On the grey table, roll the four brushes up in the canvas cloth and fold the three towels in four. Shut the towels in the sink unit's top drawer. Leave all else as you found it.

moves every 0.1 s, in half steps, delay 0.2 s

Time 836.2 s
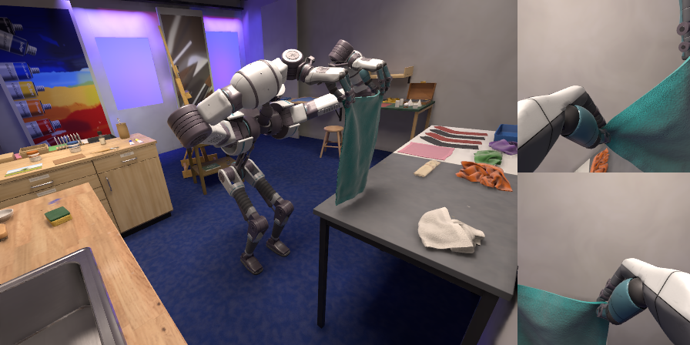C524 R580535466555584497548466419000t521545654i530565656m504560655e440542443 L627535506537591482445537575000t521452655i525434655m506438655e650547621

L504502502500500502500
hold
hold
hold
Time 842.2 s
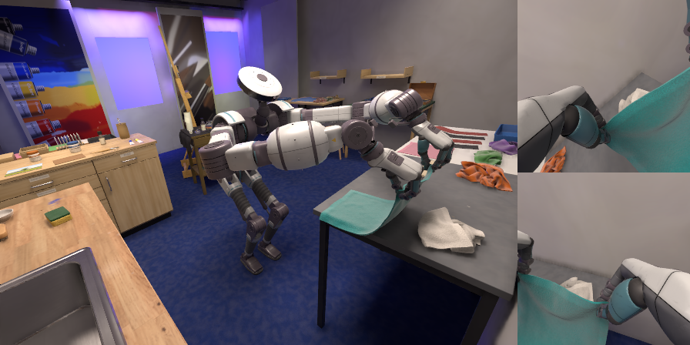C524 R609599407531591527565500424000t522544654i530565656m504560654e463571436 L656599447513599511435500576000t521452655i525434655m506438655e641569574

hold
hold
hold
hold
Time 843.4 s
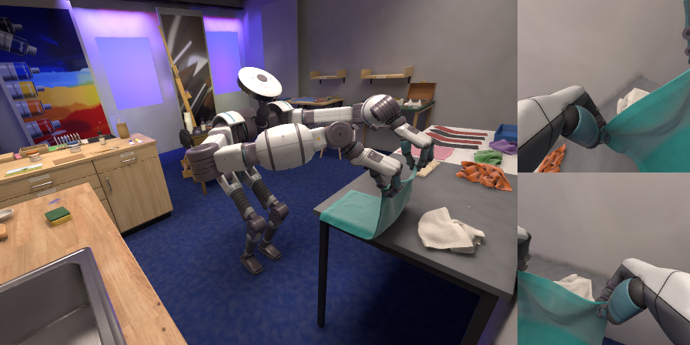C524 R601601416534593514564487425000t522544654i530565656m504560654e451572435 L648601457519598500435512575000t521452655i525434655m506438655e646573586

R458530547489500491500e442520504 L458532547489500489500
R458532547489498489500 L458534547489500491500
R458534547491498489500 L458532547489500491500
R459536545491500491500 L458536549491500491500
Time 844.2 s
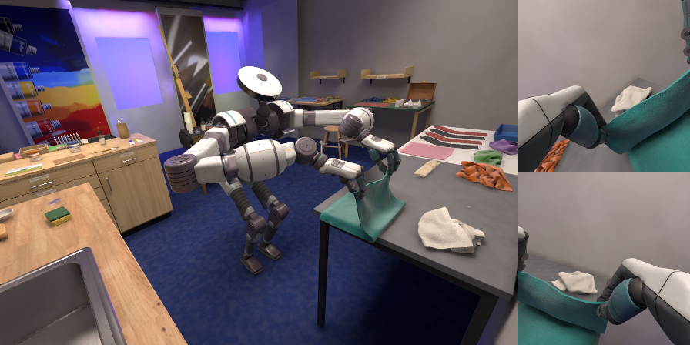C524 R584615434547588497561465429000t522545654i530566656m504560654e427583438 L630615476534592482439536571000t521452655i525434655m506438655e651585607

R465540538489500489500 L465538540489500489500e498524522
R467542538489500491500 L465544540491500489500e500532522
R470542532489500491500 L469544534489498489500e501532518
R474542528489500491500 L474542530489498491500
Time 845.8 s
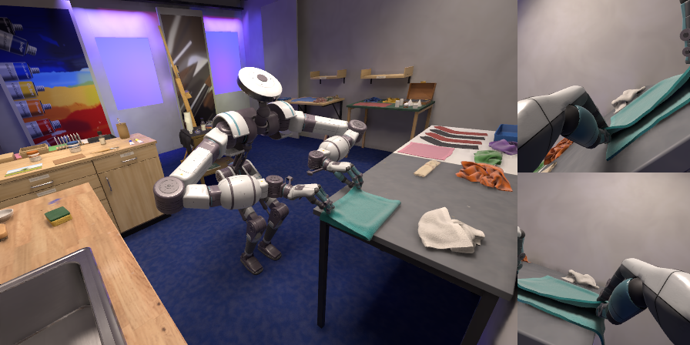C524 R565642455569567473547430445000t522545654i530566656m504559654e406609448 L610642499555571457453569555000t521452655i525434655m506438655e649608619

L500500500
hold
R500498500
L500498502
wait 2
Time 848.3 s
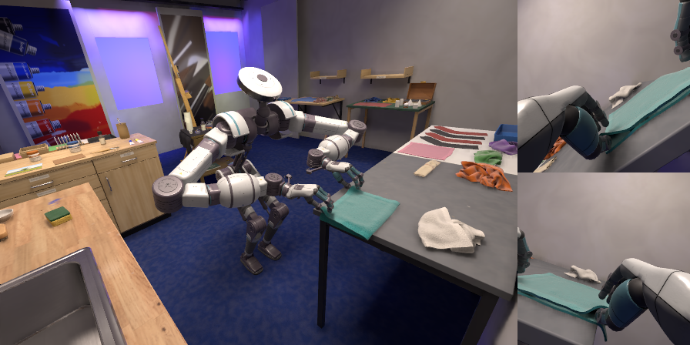C524 R563644457565572477550436442021t521538653i530579655m506579655e406607448 L609644501552576460451564558019t521461652i530422654m506421654e649608620

Lt500504501
hold
hold
Lt500505501
Lt500505502
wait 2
R493496508504500504500e498488498 L496498506504500504500t500506501
R489490513508500507500e496476496 L489492511508500507500
R487486515509500509500e494476498 L487488517509500509500
R487488515509500509500e494480498 L485488517511500509500
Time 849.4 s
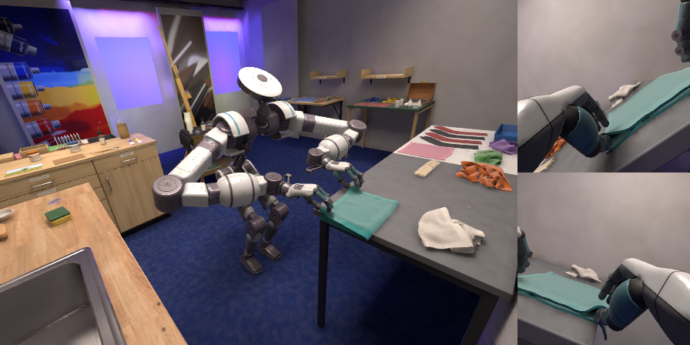C524 R562643459564574478551438440020t521538653i530578655m506578655e405605447 L608643502550578462449562560021t522463654i530422654m506421654e650607620

R487490517509500509500 L487490515511500509500t500499499
R489488515511500509500 L487486513511500509500t500496499
R493470508517500515500 L493470510515498513500e507466492
R496454504521500520500 L496454504523500518500e509450489
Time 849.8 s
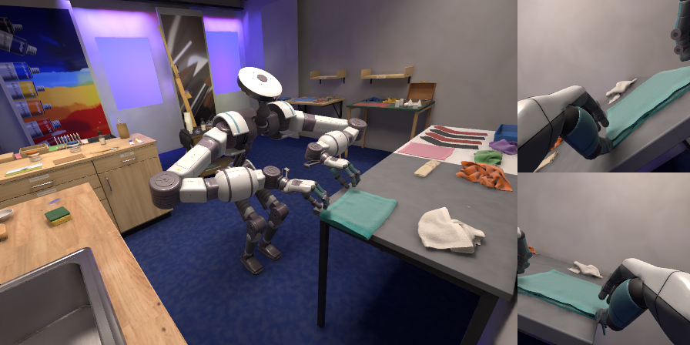C524 R559641462559579484555446436020t521538653i530578655m506578655e404601447 L605641506545584468445554564022t521464653i530422654m506421654e650605620

R498444502524500522500 L498446502526500522500e507444486
R498450502524498522500 L498448502524500522500e507454490
R500468500515498515500 L498466500515500513500e505472492
R500488500506500506500 Le502488496
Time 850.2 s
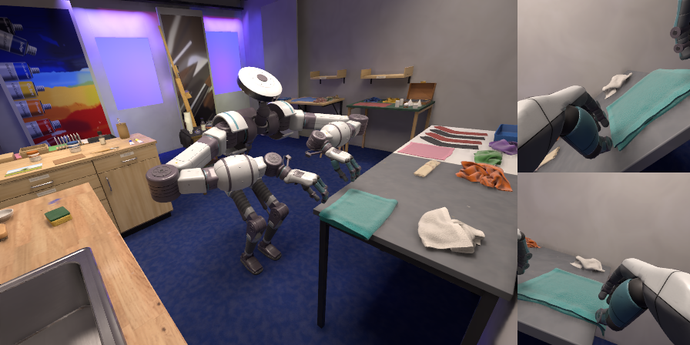C524 R558631463547588498561466429020t521538653i530578655m506578655e406591445 L604631507533593483439534571020t522463653i530422654m506422654e652595617

L500500500
hold
hold
Re500518502
Re500532504
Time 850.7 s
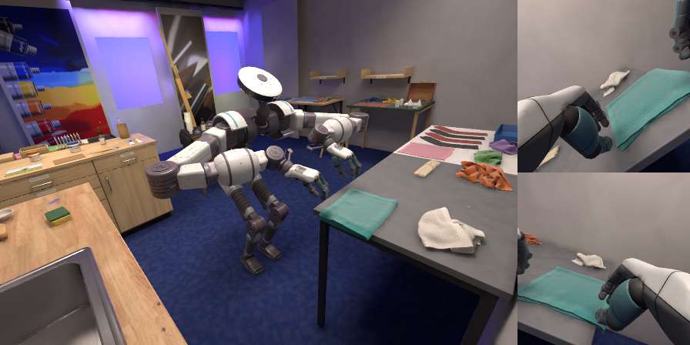C524 R558630464545589500562469428020t521538653i530578655m506578655e407589444 L603630507531594486438531572020t521463653i530422654m506422654e652593617

Re498534504
Re498532504
R500500500e500532504
Re502538506
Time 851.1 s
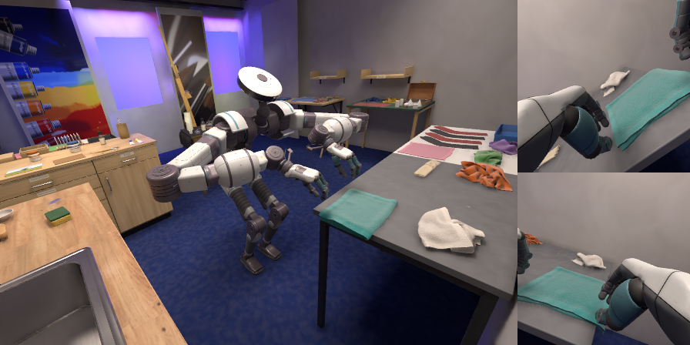C524 R558630464544590500562469428020t521538653i530578655m506578655e407596445 L603630507531594485438531572020t521463653i530422654m506422654e652593617

Re500540506
R500500498e503540508
Re503540508
Re501538508
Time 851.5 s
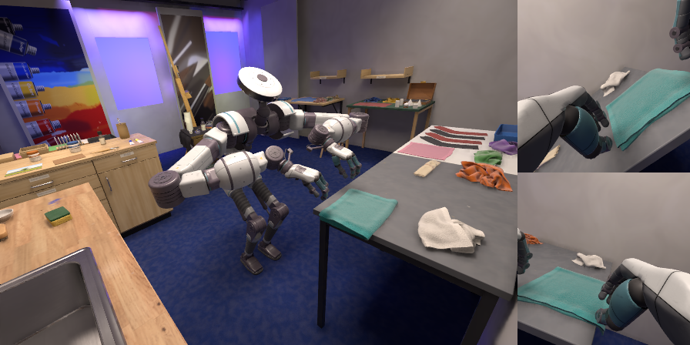C524 R558630464544590500562469428020t521538653i530578655m506578655e407602446 L603630507531594485438531572020t521463653i530422654m506422654e652593617

Re503540508
Re503540508
R500500500e505542510
Re505542510
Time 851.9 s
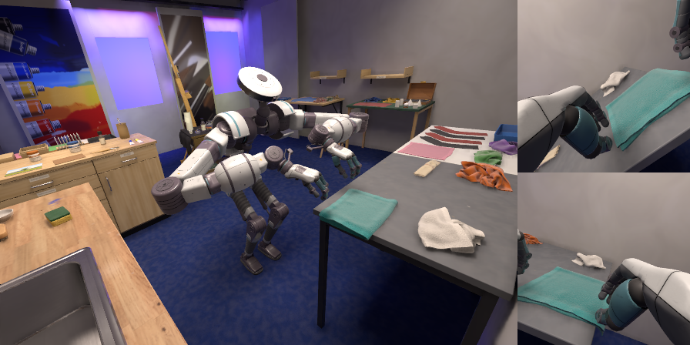C524 R558630464545590501562470428020t521538653i530578655m506578655e407610448 L603630507531594485438531572020t521463653i530422654m506422654e652593617

Re507548513
Re509550515
R500500498e511548515
Re511550517
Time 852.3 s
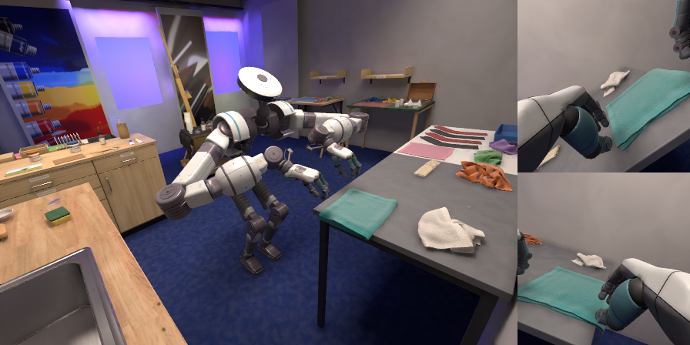C524 R558630464545590501562470428020t521538653i530578655m506578655e409619450 L603630507531594485438531572020t521463653i530422654m506422654e652593617

Re513554519
Re517554519
R500500500498502500500e519556519
Re520558524
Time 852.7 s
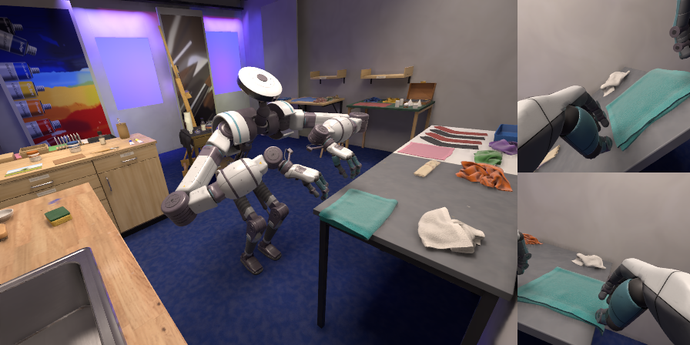C524 R558630464545590501563470428020t521538653i530578655m506578655e411629453 L603630507531594485438532572020t521463653i530422654m506422654e652593617

R500500500e522560526
Re524560528
R500502498e526560530
R500500498e528560532
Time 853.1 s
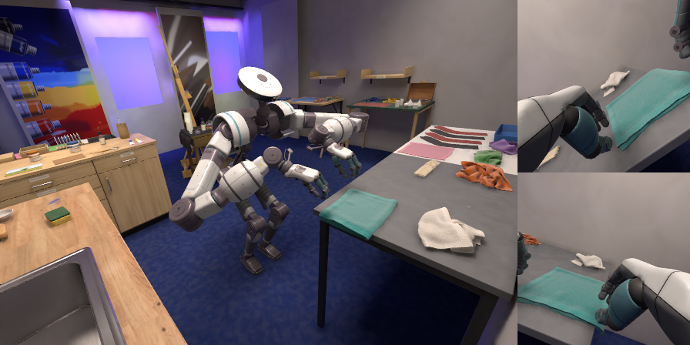C524 R558630464545589500562469428020t521538653i530578655m506578655e415641458 L603630507531594485438531572020t521463653i530422654m506422654e652593617

Re532560534
R500500500e535560537
Rt500499500i500501500m500501500e535558537 Lt500502500i500498500m500498500
R498502496498498500500t500496500i500504500m500504500e518538525 L506498498502500502500t500505500i500495500m500495500
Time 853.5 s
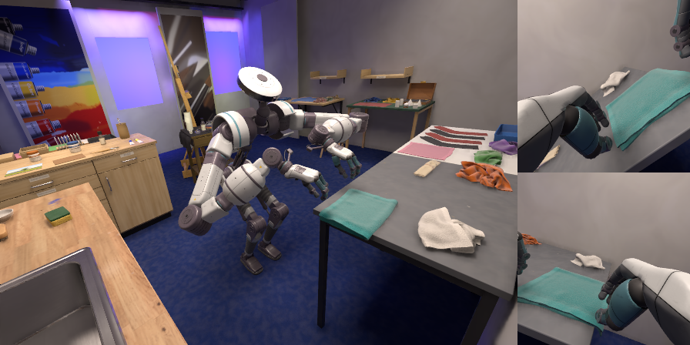C524 R558630464545589501562469428020t521538653i530578655m506578655e421653465 L603630507531594485438531572020t521463653i530422654m506422654e652593617

R499500490496496498500t500492500i500508500m500508500 L514496497502500504500t500508500i500492500m500492500
R497500484494490496500t500490500i500510500m500510500 L525492494502502504500
R496500478492484495500t500489500i500511500m500511500 L532492494502504506500
R494502471492480493500 L545490491503504508500
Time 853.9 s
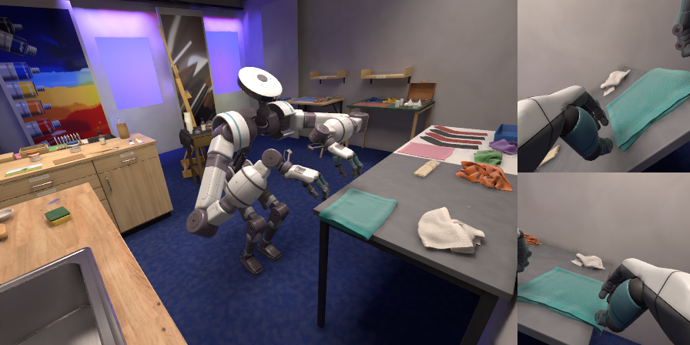C524 R558630463545589500563468429028t521534653i530582655m506582655e424661470 L605630507530594486438530572030t521467653i530417654m506417654e652593618

R492502467490476493500 L555488490503504510500
R494502466489474491500 L559486488503504510500e501482544
R495502464489474491500 L559486490503504512500e499480540
R494502466489474491500 L559486490503504512500
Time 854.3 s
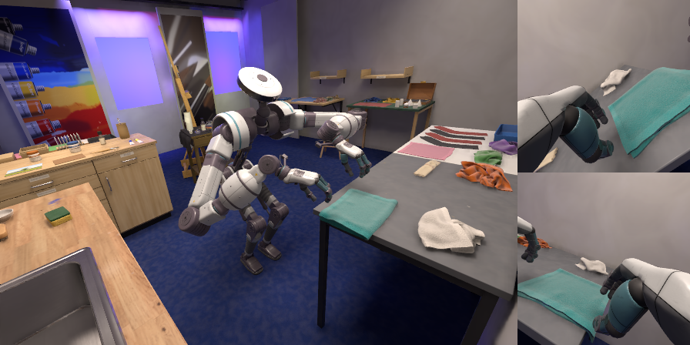C524 R557630456549587502572461443049t521523653i530593655m506593655e412655470 L615627505523597488438524575037t521471653i530414654m506413654e652590628

R494502466489474491500 L559486488503504510500
R496504468489474491500 L559486488503504510500
R498504468491474491500 L557486488503504510500
R500504470491474491500 L557486488503504510500
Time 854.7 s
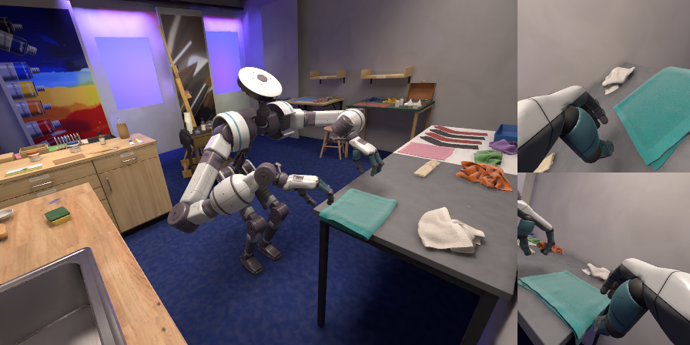C524 R556630450553585504578453459050t521523653i530593655m506593655e405650469 L625625503516598490439518577037t521471653i530414654m506413654e652588633

R500504470491474491500 L559488488503504510500e499488512
R500506470491474489500e500494496 L559486488503504510500e499488512
R500506470493474487500 L559486488503504510500e500488504
R502510472497474488500 L559486488503506510500
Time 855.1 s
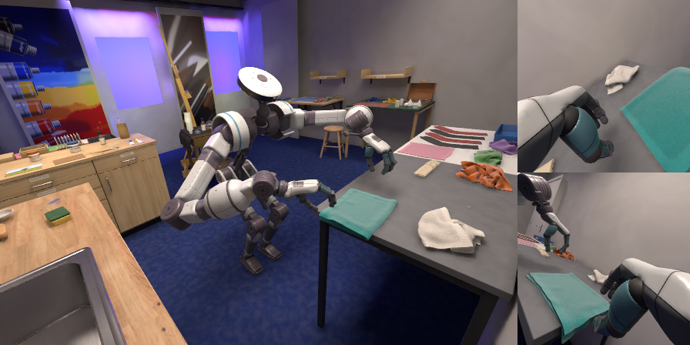C524 R556631444557582509581446478050t521523653i530593655m506593655e400643467 L637622501508599493440510580037t521471653i530414654m506413654e652586635

R502514472499474488500 L559486488503504510500
R504518474499474486500 L559488488503504510500
R504518472497474486500 L557488488503504510500
R504522472497474488500 L559488488503504510500
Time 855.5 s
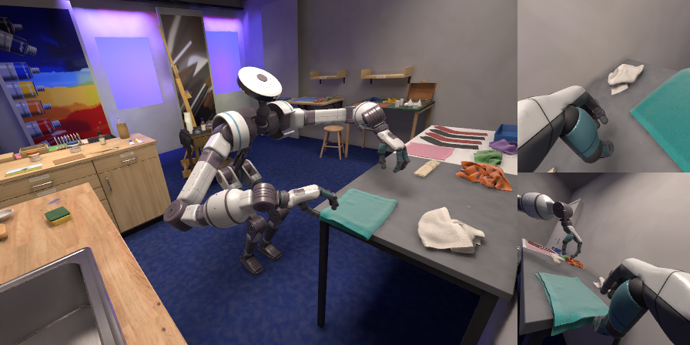C524 R556633439562577517578438495050t521523653i530593655m506593655e404647468 L649619498500600496443503582037t521471653i530414654m506413654e652584635

R504524474499474488500 L559486488503504510500
R504528476499474488500 L559488488503504510500
R506528476497474488500 L557488488503504510500e502490478
R506530476497474488500 L557488488503504508500
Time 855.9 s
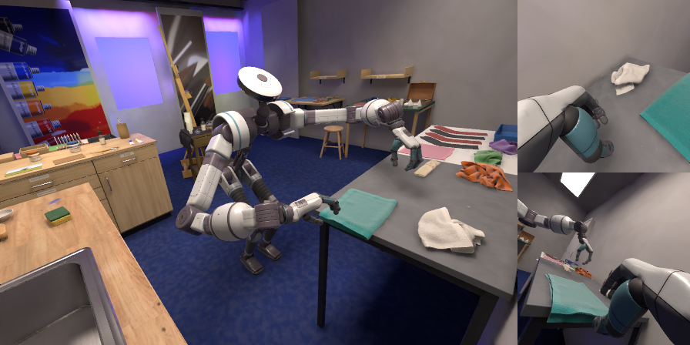C524 R557636434565570529571430511050t521523653i530593655m506593655e416656469 L661617496492600499445496583037t521471653i530414654m506413654e652584632

R506532476499474488500 L557486488503504508500
R508534478499474488500 L557488488503504510500
R510534479497474488500 L559488488503504510500
R509532483497476490500 L553488490503504508500
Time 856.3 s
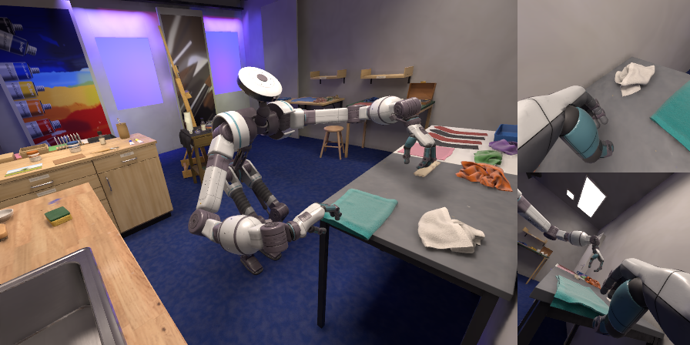C524 R558642430566564540560423524050t521523653i530593655m506593655e429660469 L672614494485599502448490585037t521471653i530414654m506413654e653582626

R507528486499480492500 L547490491504502506500
R505520490498484494500 L533492492502502504500
R504514494498488496500 L522494496502502504500
R502508496 L512496499
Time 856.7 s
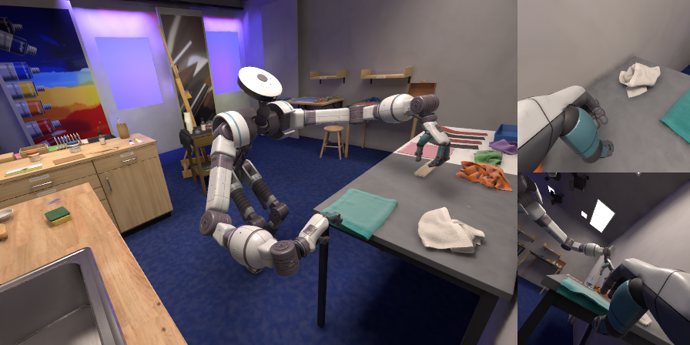C524 R560648427564558550547419535050t521523653i530593655m506593655e442661466 L683612492478597505452484586037t521471653i530414654m506413654e652582618

hold
R500500500500500500500
hold
hold
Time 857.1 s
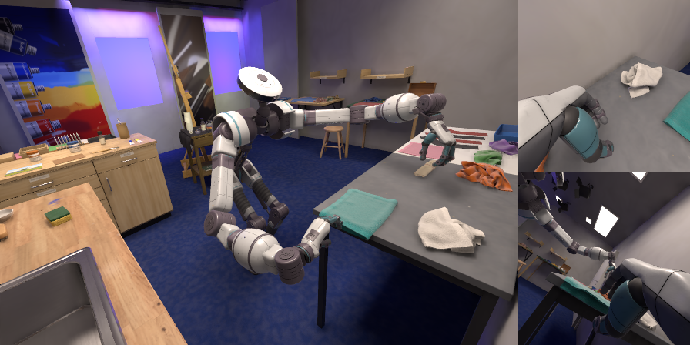C524 R560650426562557553544418537050t521523653i530593655m506593655e446660465 L687611491476597507453482586037t521471653i530414654m506413654e652581615

R506504504504500494500t500496500i500504500m500503500
R513508511511500487500t500494500i500506500m500506500
R519512517515500483500
R521512518515500483500e520528526
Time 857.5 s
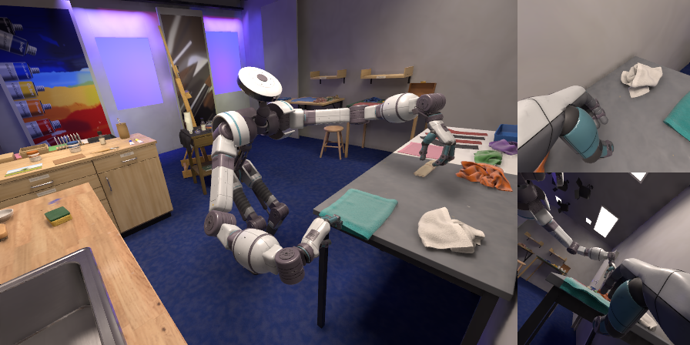C524 R560650426563556554542417537051t521522653i530594655m506594655e446661466 L686611491476597506453483586037t521471653i530414654m506413654e652581615

R521512518515500481500
R521510518515500481500
R523508520511500487500
R523504520
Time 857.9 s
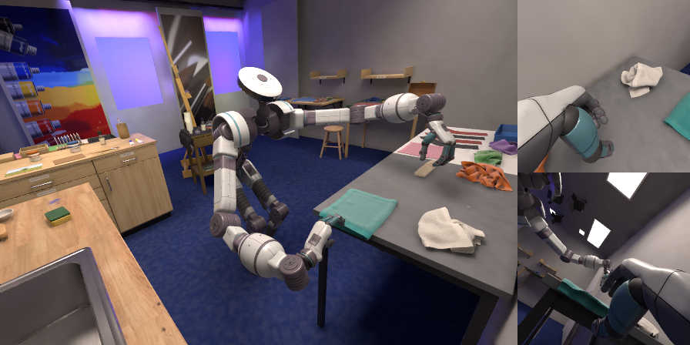C524 R565652430569541559531409527061t521517653i530599655m506599655e451666471 L686611491476597506453483586037t521471653i530414654m506413654e652581615

R524500522
R524500522
R524500522
R525500520
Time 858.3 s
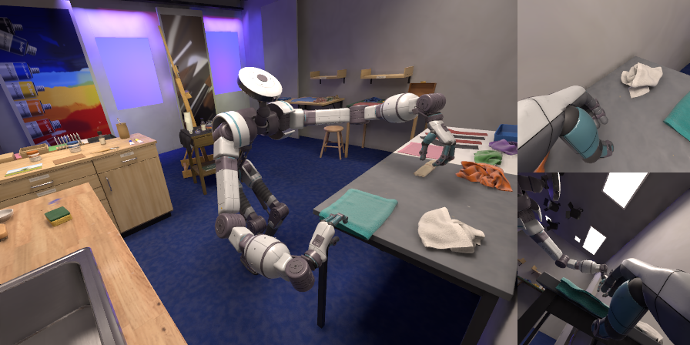C524 R570652434571534561526406523061t521517653i530599655m506599655e455670475 L686611491476597506453483586037t521471653i530414654m506413654e652581615

R525500520e506504504
R525500520 Le500494502
R515500515
hold
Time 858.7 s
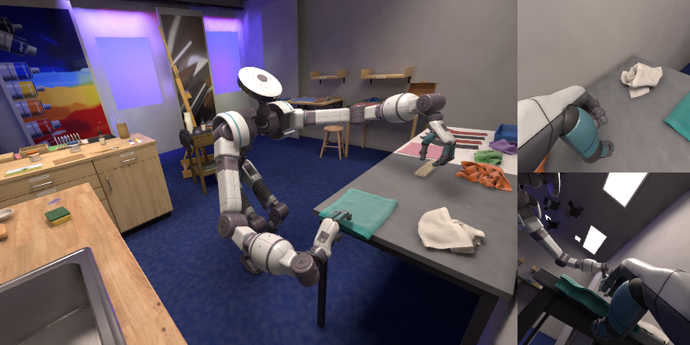C524 R576653439571534561526406523061t521517653i530599655m506599655e458671477 L686611491476597506453483586037t521471653i530414654m506413654e652581615

R500500500 L500502500
hold
Rt500503500i500499500m500499500
R502500500t500507500i500495500m500495500
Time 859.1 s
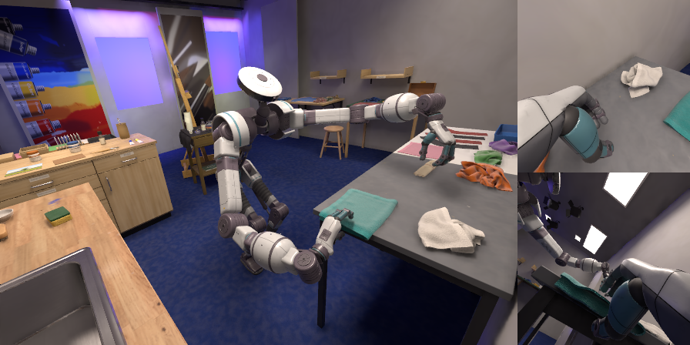C524 R577653441571534561526406523061t521517653i530599655m506599655e458672477 L686611491476597506453483586037t521471653i530414654m506413654e652581616

R502498502
R502496502t500505500i500495500m500494500
R500496500t500504500i500495500m500495500
R498496498i500495500m500494500
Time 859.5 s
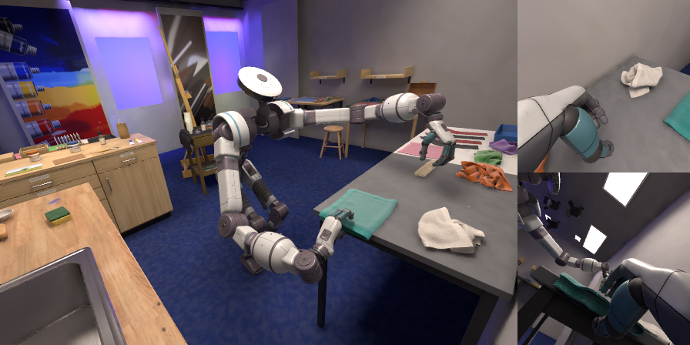C524 R577652441571534561526406523052t521523653i530595655m506595655e458671477 L686611491476597506453483586037t521471653i530414654m506413654e652581616

Rt500503500i500495500m500494500
R498496498t500504500i500495500m500494500
Rt500504500i500495500m500494500
R498496500t500504500i500495500m500494500
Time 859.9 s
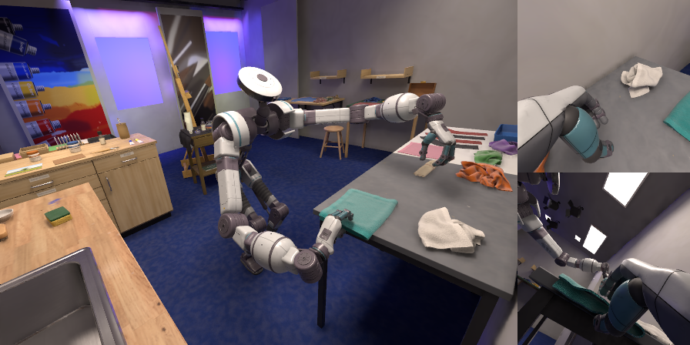C524 R577652440571534561526406523040t521527653i530588655m506587655e458671477 L686611491476597506453483586037t521471653i530414654m506413654e652581616

R498496500t500505500i500495500m500494500
R498496498t500505500i500495500m500494500
R498496498t500505500i500495500m500494500
Rt500505500i500495500m500494500
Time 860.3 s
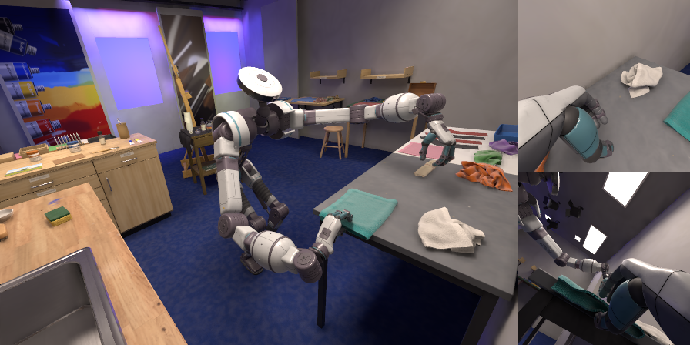C524 R577651440571534561526406523028t521532653i530582655m506579655e458671477 L686611491476597506453483586037t521471653i530414654m506413654e652581616

R498498500t500505500i500494500m500494500
R498496498t500505500i500494500m500494500
R498496498t500506500i500494500m500494500
R498496498t500506500i500494500m500494500
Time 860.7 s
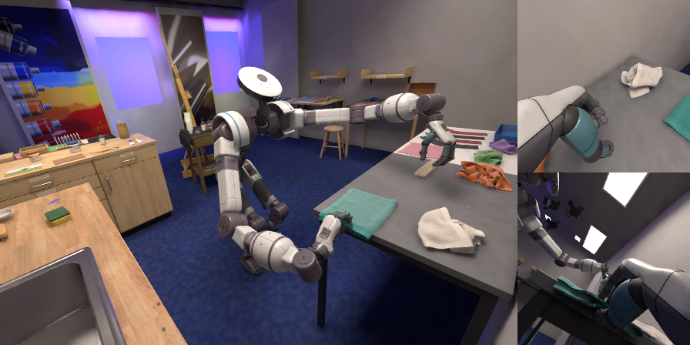C524 R576650440571534561526406523016t521538654i530576655m506573655e458671477 L686611491476597506453483586037t521471653i530414654m506413654e652581616

R498498500t500506499i500493499m500493499
R498496498t500507499i500492499m500493499
Rt500503499i500493499m500493498
R498496498i500493499m500494498
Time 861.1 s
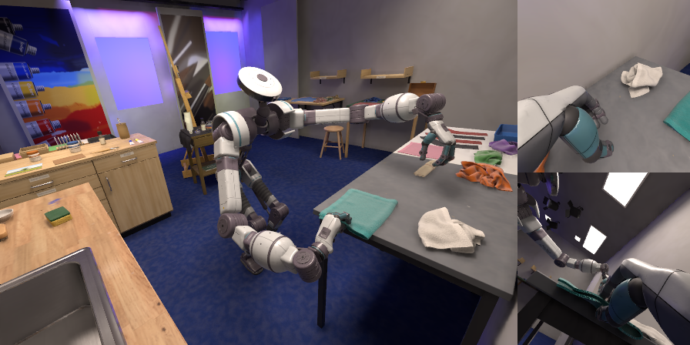C524 R576649440571534561526406523006t522541654i530570655m506567656e458671476 L686611491476597506453483586037t521471653i530414654m506413654e652581616

Rt500508498i499495498m500496498
Rt501520494i499489495m501493496
Rt502531489i499483492m501490494
Rt503534487i499480491m501488494
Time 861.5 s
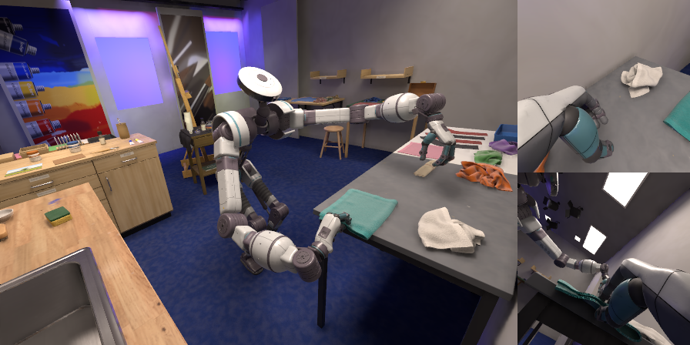C524 R576649439571534561526406523004t522540654i530565655m505564656e458671476 L686611491476597506453483586037t521471653i530414654m506413654e652581616

Rm501488494
hold
Rt502533487
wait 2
R504482502495500508500
R508464507489500515500
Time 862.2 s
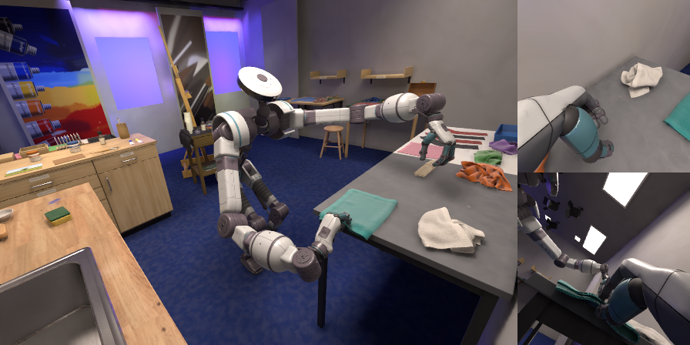C524 R576649439571534561526406523001t523543654i532565655m505564656e458671476 L686611491476597506453483586037t521471653i530414654m506413654e652581616

R509454509485500519500
R509456511485500519500
R509456509485500517500
R511458509485500517500e485462463
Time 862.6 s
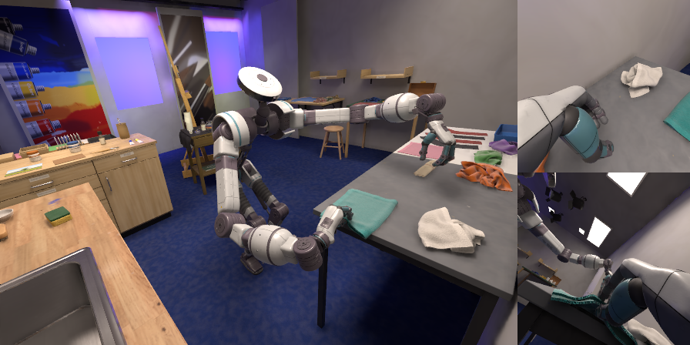C524 R577642441566548558537412531001t523543654i532565655m505563655e455665470 L686611491476597506453483586037t521471653i530414654m506413654e652581616

R515458515483500519500e489458461
R521458520482502521500
R524458524482502521500
R524460524483500519500
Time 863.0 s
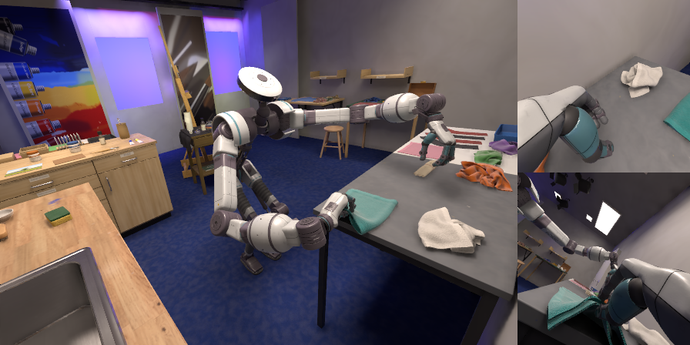C524 R580634443558564551548423541001t523543654i532564655m505563655e453657463 L686611491476597506453483586037t521471653i530414654m506413654e652581615

R524458522483500519500
R524460524482500521500
R530464528480500523500
R534470533478500526500
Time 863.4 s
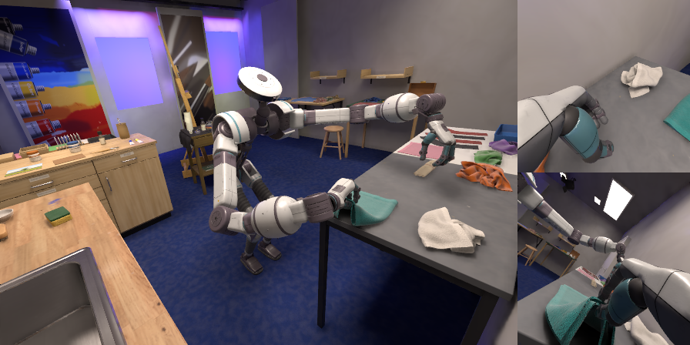C524 R585626448548577541559437550000t523543654i532564655m505563655e456648456 L686611491476597506453483586037t521471653i530414654m506413654e652581615

R536472535476500526500
R536474535476500528500
R537476537476500528500m501489494
R537476537476500526500e554432476
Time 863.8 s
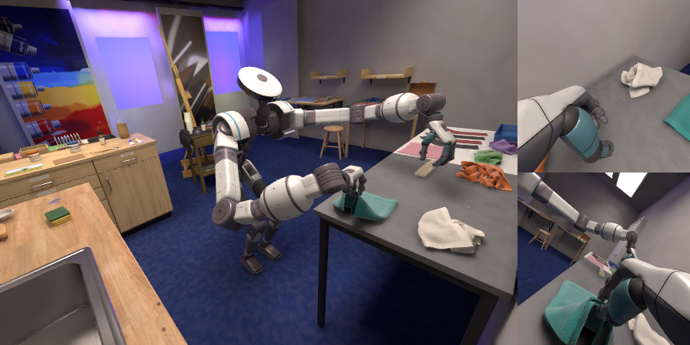C524 R591621454531591527569459559000t523543654i532564654m505562655e464635449 L686611491476597506453483586037t521471653i530414654m506413654e652581616

R536486535478500524500
R534496533480500523500
R534504533480500521500
R534504531480500521500
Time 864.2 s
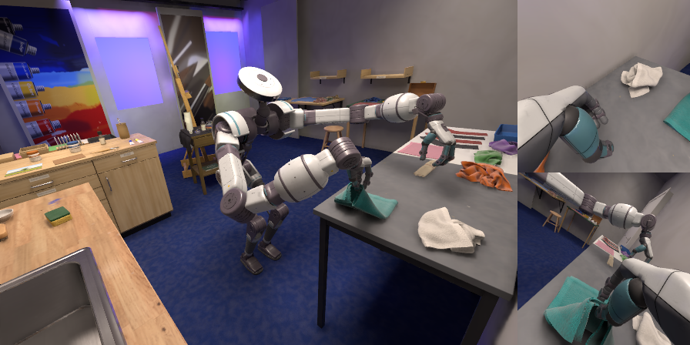C524 R597618460515598514574480564000t523543654i532564654m504562654e473625446 L686611491476597506453483586037t521471653i530414654m506413654e652581615

R534504533480500521500
R530504530482500521500
R519502519489500513500
R508500507
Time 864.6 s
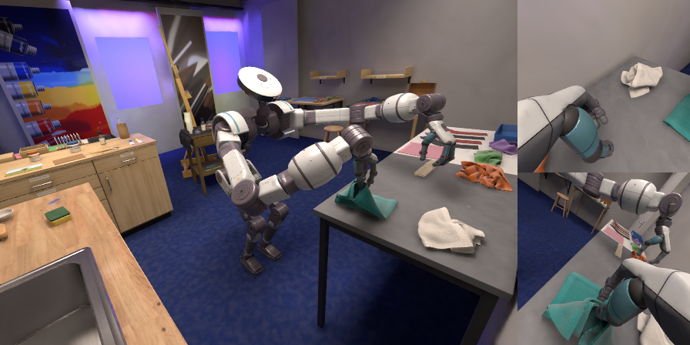C524 R604620466498600498576503565000t523542654i532564654m504562654e488615446 L686611491476597506453483586037t521471653i530414654m506413654e652581615

hold
hold
hold
hold
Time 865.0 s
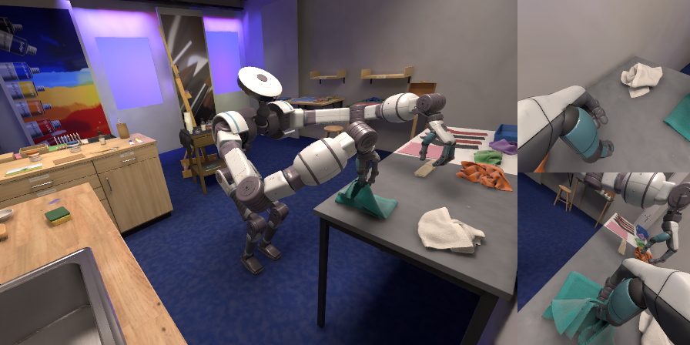C524 R605620467496600497576505565000t523542654i532564654m504562654e490614446 L686611491476597506453483586037t521471653i530414654m506413654e652581616

R517514517493500508500
R536528533487500517500
R547536544482500521500
R545536543480500521500
